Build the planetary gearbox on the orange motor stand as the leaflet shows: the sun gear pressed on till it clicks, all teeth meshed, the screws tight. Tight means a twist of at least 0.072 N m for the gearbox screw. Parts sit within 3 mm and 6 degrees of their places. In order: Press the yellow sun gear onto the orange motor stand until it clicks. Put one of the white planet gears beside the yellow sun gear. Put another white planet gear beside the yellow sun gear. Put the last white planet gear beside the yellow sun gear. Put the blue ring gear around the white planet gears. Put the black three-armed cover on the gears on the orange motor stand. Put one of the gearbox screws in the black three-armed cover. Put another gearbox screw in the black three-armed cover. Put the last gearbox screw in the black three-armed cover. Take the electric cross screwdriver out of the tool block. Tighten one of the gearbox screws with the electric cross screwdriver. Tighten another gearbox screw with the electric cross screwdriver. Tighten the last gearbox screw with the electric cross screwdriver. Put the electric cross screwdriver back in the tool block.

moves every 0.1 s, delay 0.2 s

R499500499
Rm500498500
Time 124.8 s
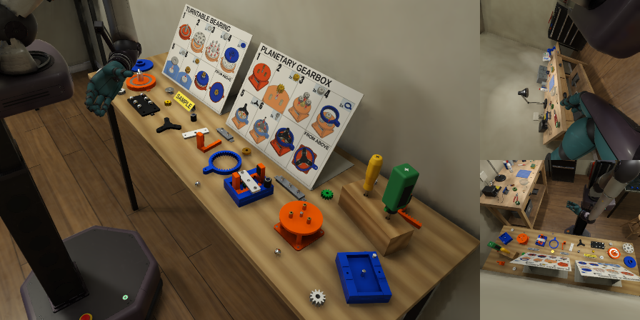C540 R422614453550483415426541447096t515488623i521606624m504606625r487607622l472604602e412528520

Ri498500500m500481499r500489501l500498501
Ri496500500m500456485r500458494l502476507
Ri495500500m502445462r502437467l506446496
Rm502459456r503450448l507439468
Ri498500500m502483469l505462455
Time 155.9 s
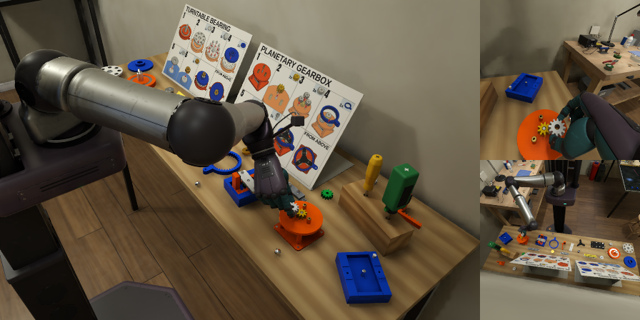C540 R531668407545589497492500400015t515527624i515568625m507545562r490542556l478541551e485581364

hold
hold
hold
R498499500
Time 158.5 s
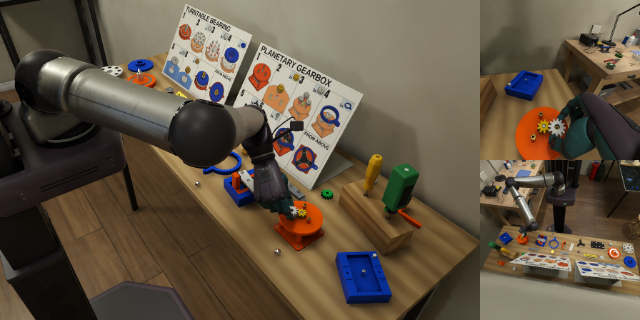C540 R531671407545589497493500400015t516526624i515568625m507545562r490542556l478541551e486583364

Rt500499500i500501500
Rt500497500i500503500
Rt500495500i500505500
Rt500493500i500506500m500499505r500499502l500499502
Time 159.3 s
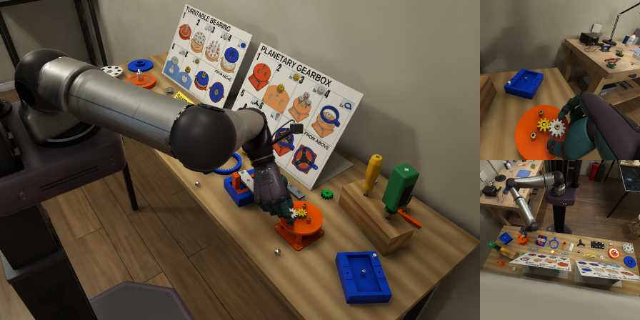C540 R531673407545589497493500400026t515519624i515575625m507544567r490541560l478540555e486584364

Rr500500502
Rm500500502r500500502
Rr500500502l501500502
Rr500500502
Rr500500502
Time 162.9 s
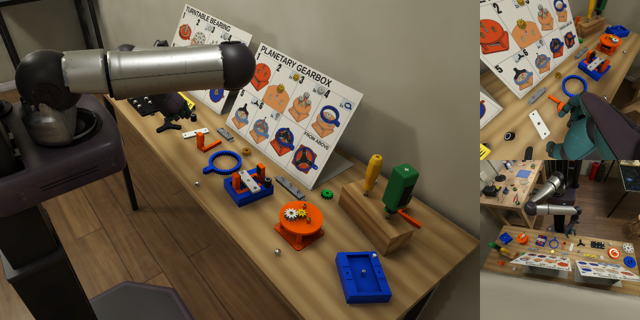C540 R451658501502583556581531451031t515515624i515578625m506544574r490541566l478539560e496588432

R451503554499485498500e467505560
R451503554499485497500e463504558
R451504554499485496500e460505555
R451505554499486496500
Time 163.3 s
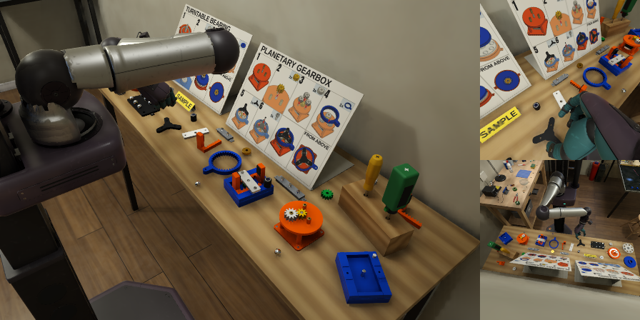C540 R436659519494584554589529465031t515515624i515578625m506544574r490541566l478539560e487590453

R451506554499486495500
R451506554499486495500
R451507554499486494500e449502543
R452508554499487493500e444504541
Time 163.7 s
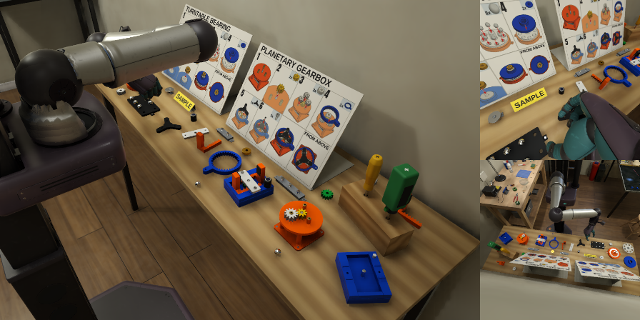C540 R421661537490585551595524479031t515515624i515578625m506544574r490541566l478539560e474591470

R452510554499487493500e442507537
R452511554500487492500e439507534
R452513553500487492500e437508530
R453516552501488491500e435511525
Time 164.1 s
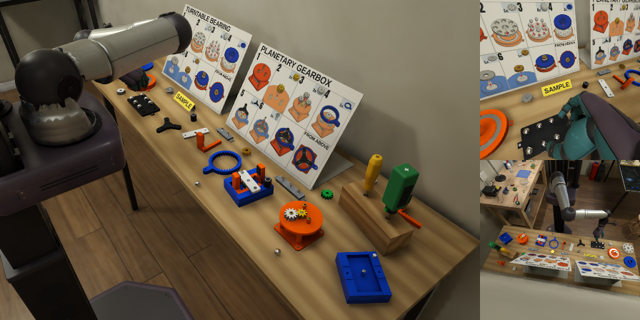C540 R406665554489587548598517492031t515515624i515578625m506544574r490541566l478539560e457592483

R455519549501490492500e431515522
R459522545501492492500e432518516
R467524536501494493500
R476524526501496494500
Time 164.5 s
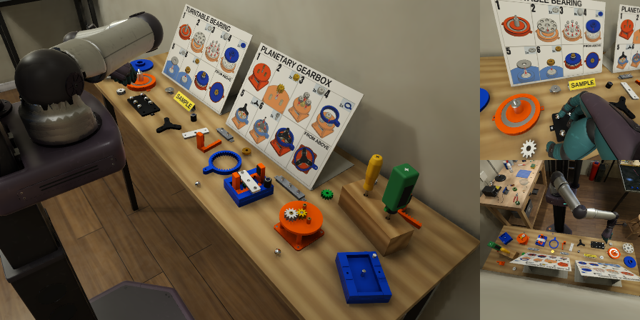C540 R391670571491588547600508505031t515515624i515578625m506544574r490541566l478539560e437595493

R485522516
R491519509501499497500
R495512505
hold
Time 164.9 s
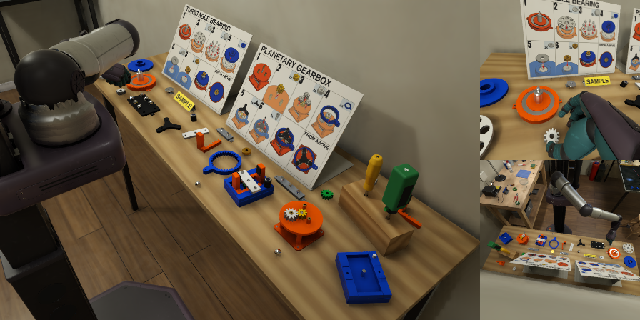C540 R384678580494588546600502509031t515515624i515578625m506544574r490541566l478539560e421600495

R499502500
hold
hold
hold
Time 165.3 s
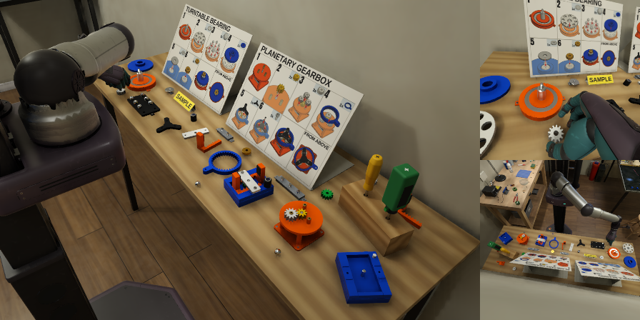C540 R383680581495588547600500509031t515515624i515578625m506544574r490541566l478539560e417603495

hold
hold
R501498498
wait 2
R500499498
R500499498
hold
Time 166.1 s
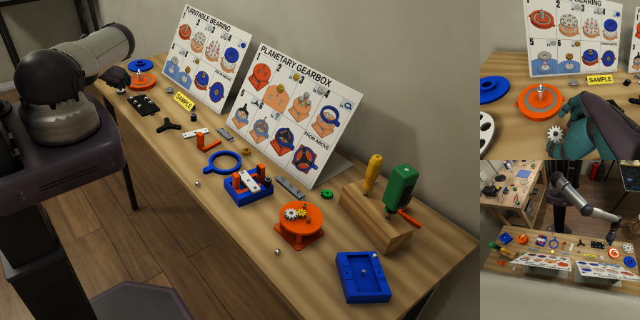C540 R383680581495588547600500509031t515515624i515578625m506544574r490541566l478539560e417602495

hold
R499503498
R499507498
R498512498
R499514499
R499514499
R499512498
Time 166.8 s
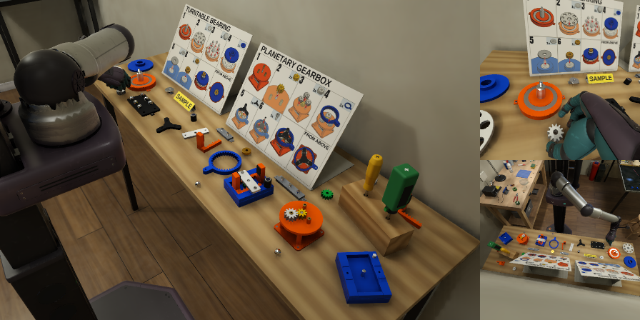C540 R383682581495588547600500509031t515515624i515578625m506544574r490541566l478539560e416604495

R500508498
R500504498
hold
Rt500507500i500494500
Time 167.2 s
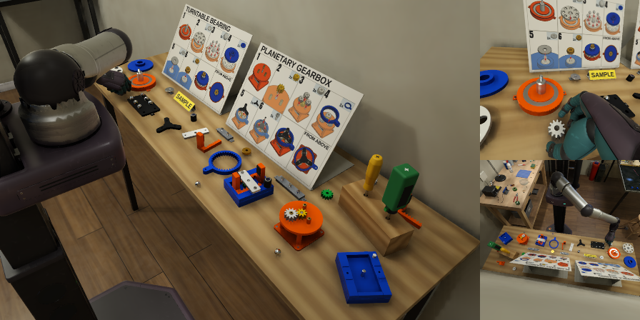C540 R383687581495588547600500509031t515515624i515578625m506544574r490541566l478539560e415606495

Rt500513500i500488500
Ri500489500
Rt500501500i500498500
Rt500503499i500496499m500500499r500500499l501501499
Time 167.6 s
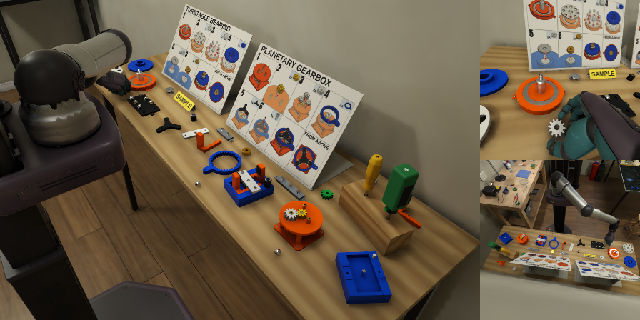C540 R383687581495588547600500509022t515521624i515573625m506544574r490541566l478539560e414606495

Rt500507498i501493498m500500497r500500497l501500497
Rl501500497
Rt500507499i501493499m500500497r500500497l501500497
Rm500500497r500500497l501500497
Rt501507499i501493499m500500497
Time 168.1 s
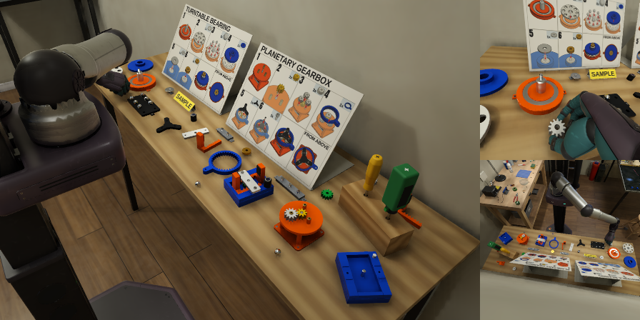C540 R383687581495588547600500509015t515526624i515568625m507544571r490541564l479539557e414606495

Rm500500497r500500497l500500498
hold
Rm500500497r500501497l500501498
R500497499
R500492498m500500497r500501498
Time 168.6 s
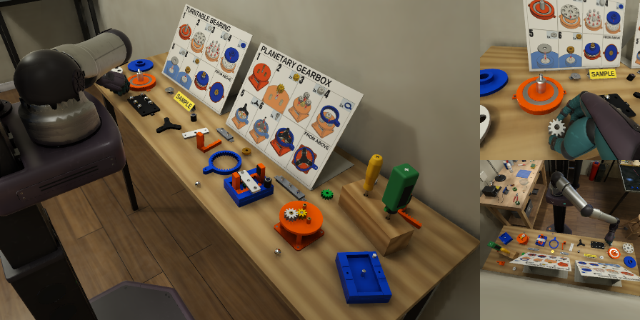C540 R383687581495588547600500509015t515526624i516568625m507544567r490540560l479539554e414606495

R502484497m500501498r499501498l500501499
R507472491
R514463485
R522460476m500500499r500501499l500501499e544475499
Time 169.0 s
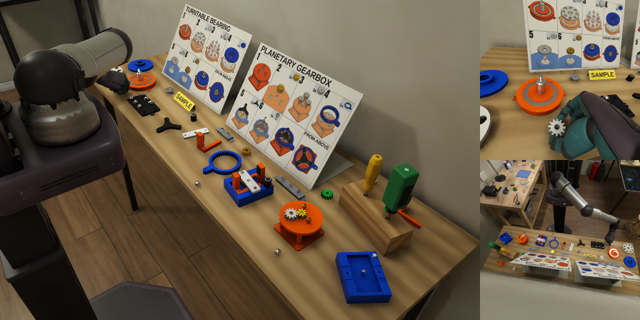C540 R383686581495588547600500509015t515526624i516568625m507544564r490541557l479540552e415605495

R528464470501501500500
R528472469
R524480473
R516488482
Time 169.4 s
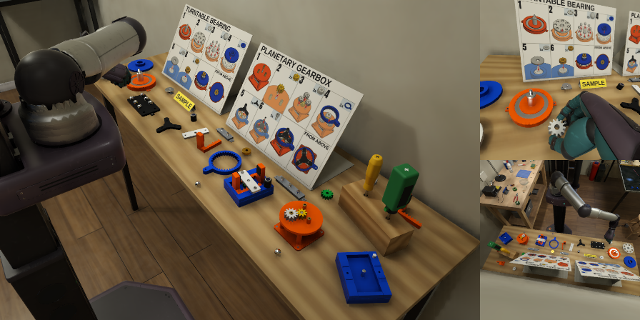C540 R388674575495588547600500509016t515526624i516568625m507545563r490542556l478542551e428598495

hold
hold
hold
R500499498
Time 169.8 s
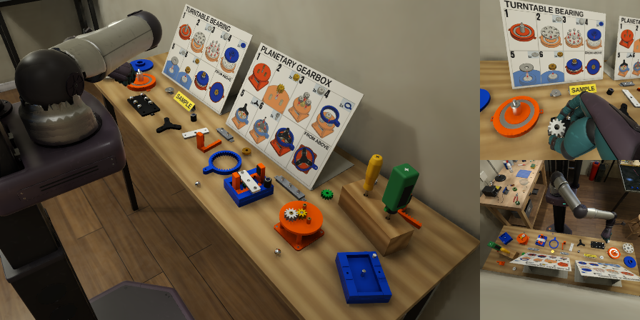C540 R394669568496588548600500509016t515526624i516568625m507545562r490543556l478542551e437594493

hold
R501499497
R506496492
R514493484500501500500
R525489473
R535486463500502500500e542489484
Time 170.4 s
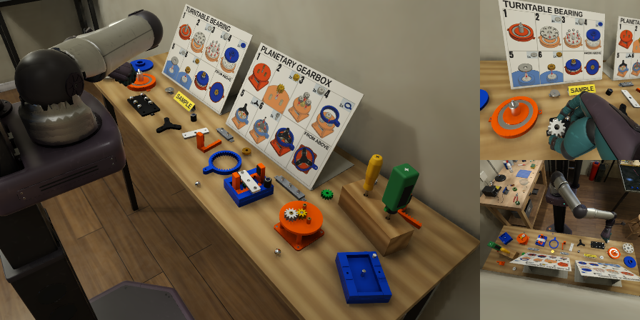C540 R395669568496588548600500508016t515526624i516568625m507545562r490543556l478542551e438593493

R543484454e550486478
R547484449499502500500e554484473
R550485446e555484468
R551486445499502500500
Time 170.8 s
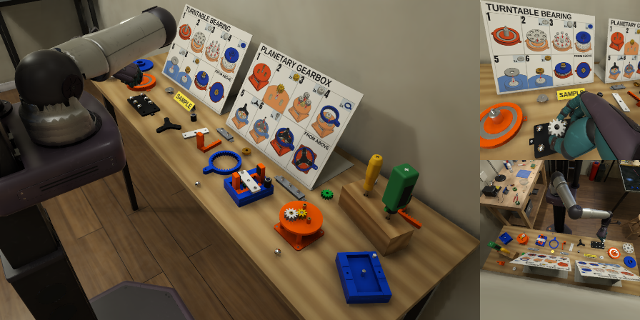C540 R404666558496588548600500507016t515526624i516568625m507545562r490543556l478542551e450590488

R552488444
R552489444500502499500
R551491444500502500500e547483453
R551491444500502500500e544484449
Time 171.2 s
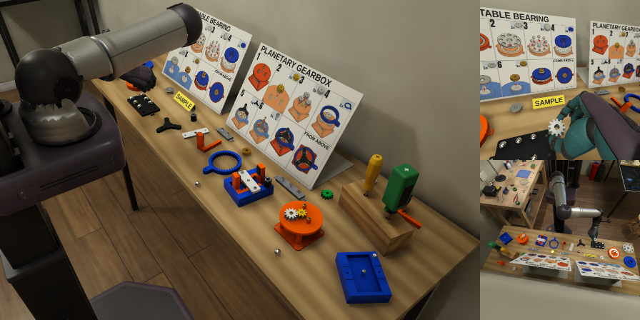C540 R420661541497588547600500505016t515526624i516568625m507545562r490543556l478542551e467584477

R552492443500502500500e542482444
R552492444500502500500e540480439
R552494443499502500500e536479435
R552495443499502500500e531479431
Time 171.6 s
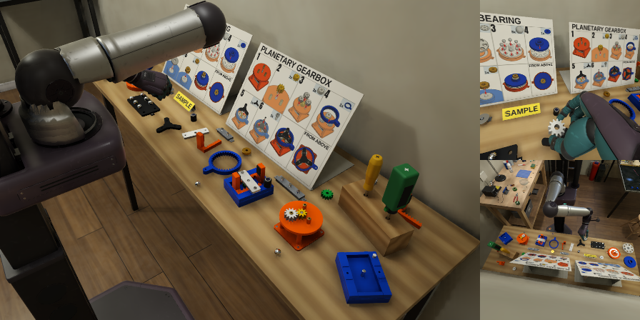C540 R436659524498588548600500504016t515526624i516568625m507545562r490543556l478542551e481578461

R552495444499502500500
R551496443500502500500
R552496444500502500500e514472420
R551497443500502500500e508473416
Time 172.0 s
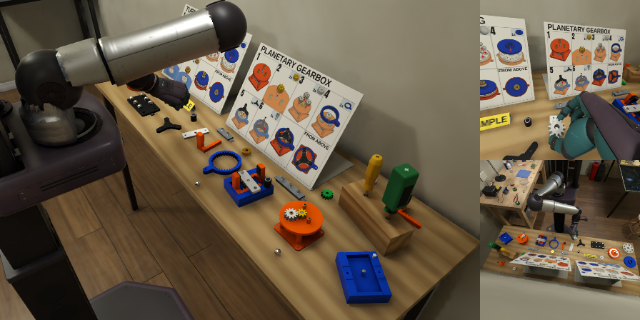C540 R453657506499588547600500502016t515526624i516568625m507545562r490543556l478542551e492571440

R552497443500502500500
R551498443500502500500t502507498i500493498
R551498444500502499500e486469417
R551499444499502500500e478471421
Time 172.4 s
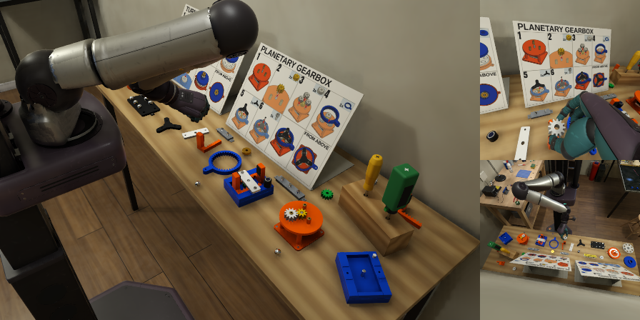C540 R469656489500588547600501499016t515526624i516568625m507545562r490543556l478542551e495562414

R552500444499502500500e473472426
R552500444500502500500
R552501444500502500500
R551501443500502500500
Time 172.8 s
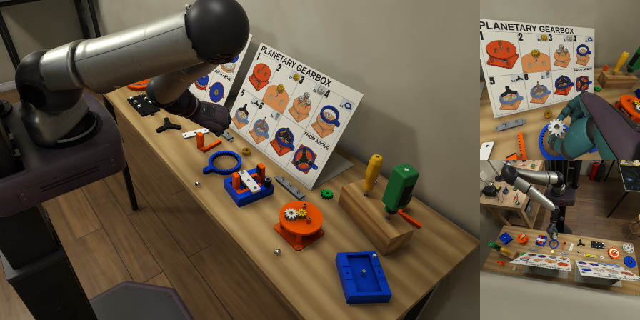C540 R486656472501588547600501497015t517526624i515568625m507545562r490543556l478542551e489553389

R551502443500502500500t499507499e466486451
R551503443500502500500e468491455
R551504444e471496460
R551505444500502499500e475500466
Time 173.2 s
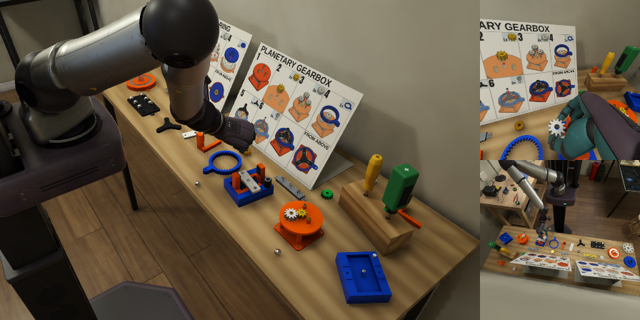C540 R502656454502588547600501495016t517526624i515568625m507545562r490543556l478542551e479546371

R551506445e479504470
R551507445500502500500e483508473
R550509445500502500500e487513476
R548511448e491517478
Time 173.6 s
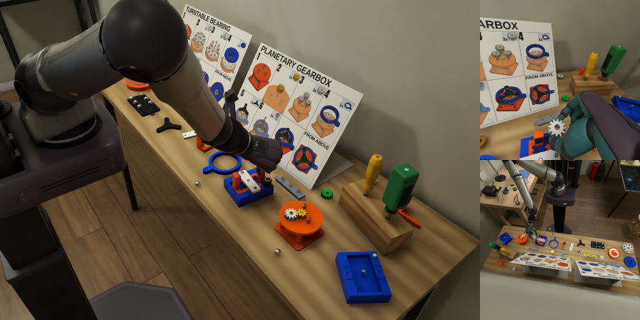C540 R518658437503588547600500494016t516526624i515568625m507545562r490543556l478542551e470545360

R541514455e495521481
R534515463499501500500e498522485
R524516473e500522488
R516515482e502519492
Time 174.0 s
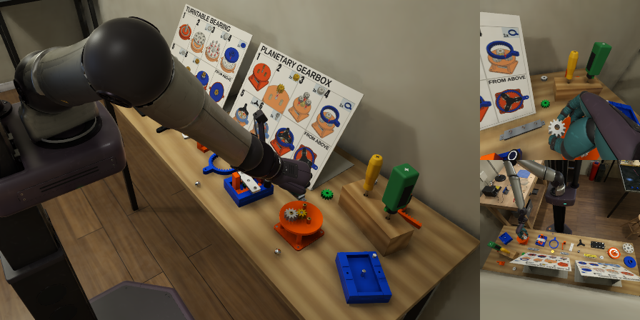C540 R534661420503588547600501492016t516526624i515568625m507545562r490543556l478542551e467550352

R508511490500501499500e502513495
R503506495e501507497
Re500504498
hold
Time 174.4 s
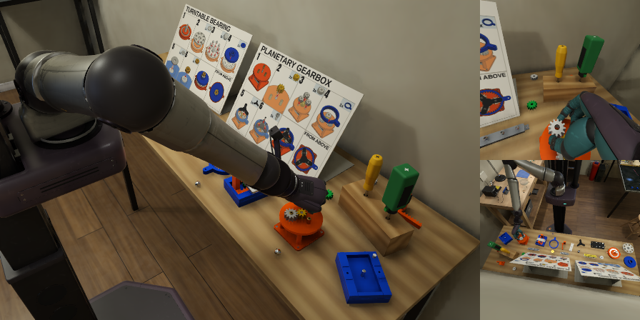C540 R540666413503588547600501492016t516526624i515568625m507545562r490543556l478542551e467556349

hold
hold
R499501501500498500500
R499503501500497500500
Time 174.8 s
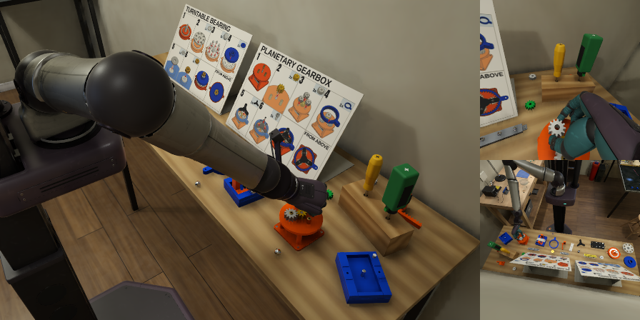C540 R541667412504588547600500491016t516526624i515568625m507545562r490543556l478542551e467557349

R500505501500497500500
R500506501500498500500
R499506501
R499506501
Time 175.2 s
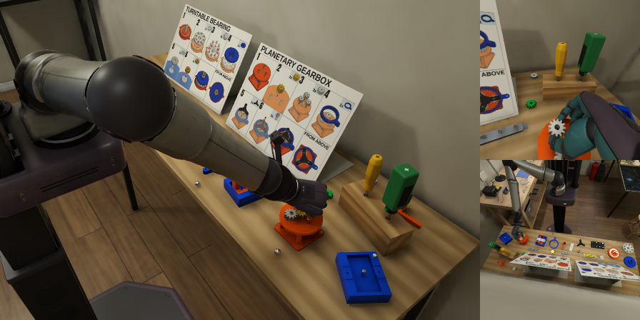C540 R541668412503588547600500493016t516526624i515568625m507545562r490543556l478542551e467559348

hold
hold
hold
Rt499507499i502493499
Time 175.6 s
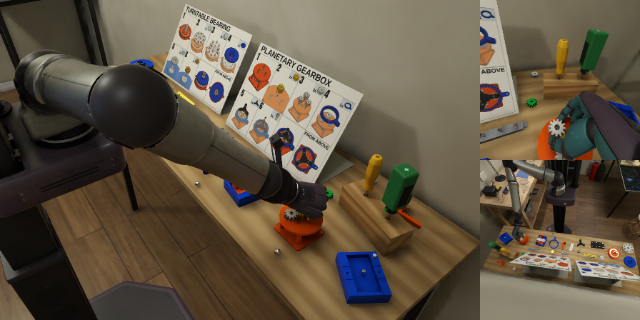C540 R541670413502588547600501494016t516526624i515568625m507545562r490543556l478542551e468561348

hold
hold
hold
hold
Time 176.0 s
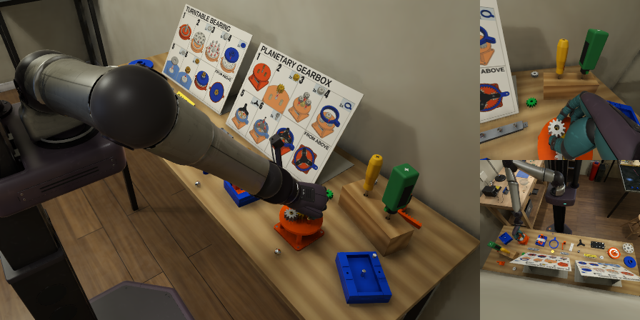C540 R541670413502588547600501494016t515525624i516567625m507545562r490543556l478542551e468561348

R498499501
hold
hold
R498500501
Rt501508498
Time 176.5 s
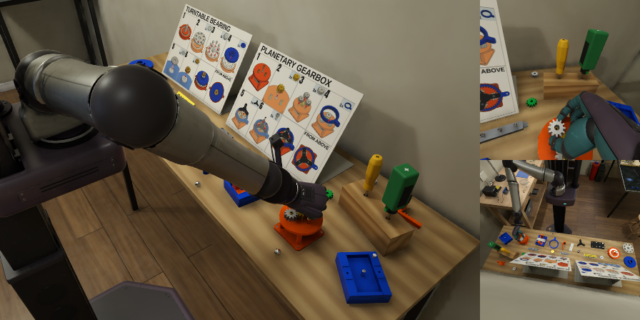C540 R541670413502588547600501494016t514525624i516567625m507545562r490543556l478542551e468561348

hold
hold
R499501501
R499504501
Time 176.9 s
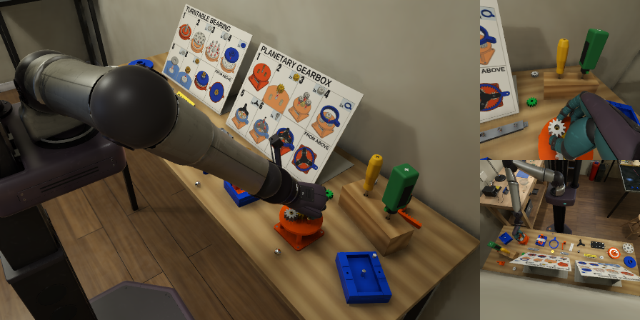C540 R541670413502588547600500494015t514526624i516568625m507545562r490543556l478542551e468561348

R499506500
R499507500t501505499i500495499
R499505500t500502500i500498500
Rt500499500i500501500
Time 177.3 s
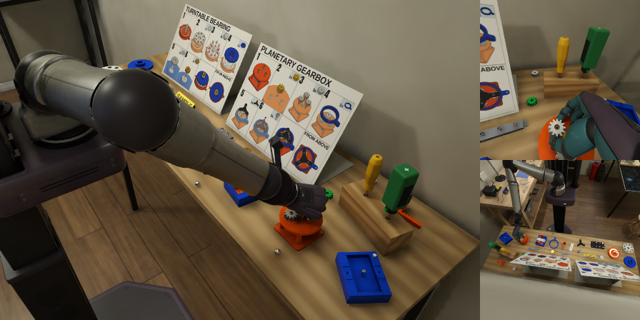C540 R541672413502588547600501494015t515526624i516568625m507545562r490543556l478542551e468562348

Rt500497500i501503500
Rt500495500i501505500
Rt500493500i500507500m500499505r500500503l500498504
Rt500495500i499504500m500499506r500499504l500499503
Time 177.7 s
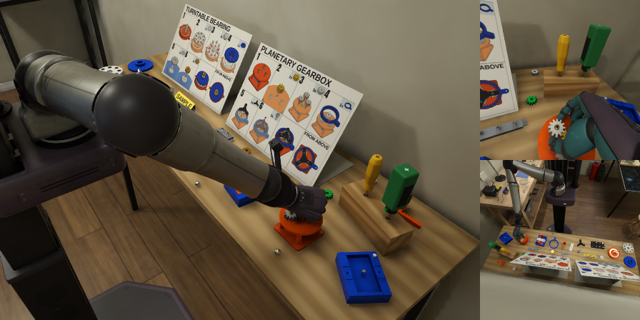C540 R541673413502588547600501494019t515524624i516570625m507545562r490543556l478542551e468563347

Rm500501507r500498507l501498506
Rm500500506r500499504l501499503
Rm500500505r500500504l500500502
Rr500500502l500500502
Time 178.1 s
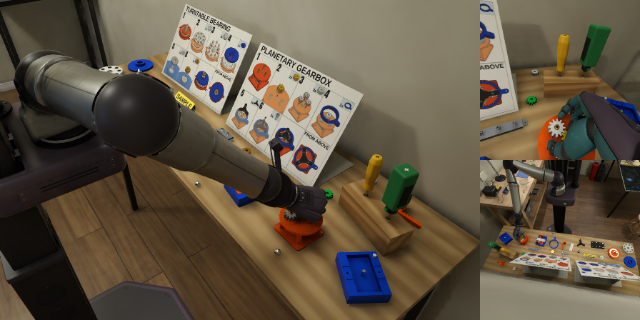C540 R541673413502588547600501494027t514518624i515575625m507544569r490541562l479540556e468563347

Rm500500502r500500502
Rr500500502
Rl500500502
Rr500499501
hold
Rl501500500
hold
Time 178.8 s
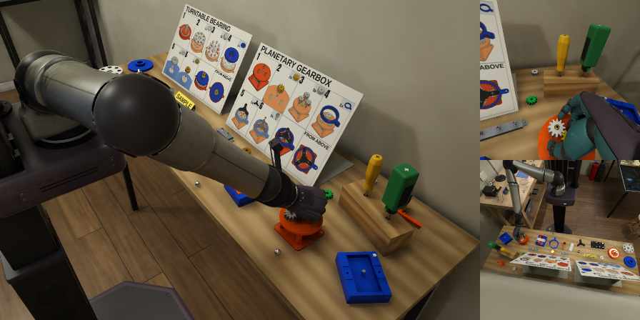C540 R541673413502588547600501494027t514518624i515575625m507544574r490540566l478539560e468563347

R499494501
R499486501499499500500t501497500i500503500
R501473502498497500500
R504463504495494500500
R510455509492490499500
R516453516488486499500
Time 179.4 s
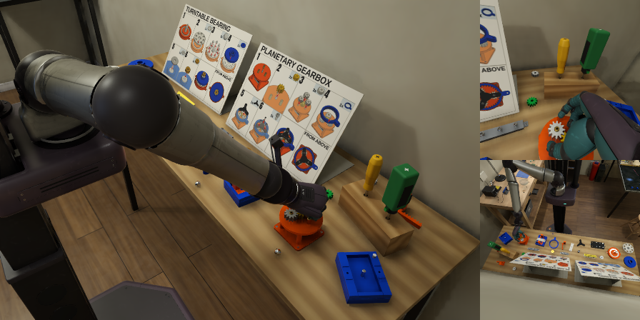C540 R541670413502589546600501495030t515516624i515577625m507544574r490540566l479539559e468560348

R524454522486483498500
R530458526484481497500
R535463530484481496500
R537467532484481495500
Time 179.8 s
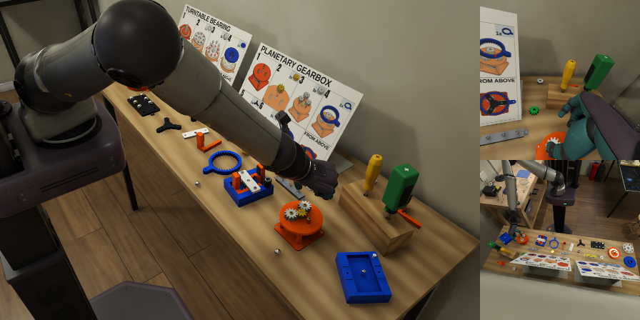C540 R545656416497593536600500508031t515515624i515578625m507544574r490540566l479539559e470544361

R539473534485481494500
R541478535485480494500
R542485535485480493500
R542490535486481492500
